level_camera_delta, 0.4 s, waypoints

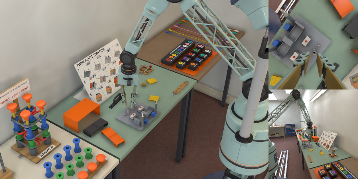R -22 1368 1726, 0 100 0, -100 0 9, 26. Base. Camera 1443, 1 59 81, 100 -1 0

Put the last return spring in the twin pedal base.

R543493649500500500504 B500500500
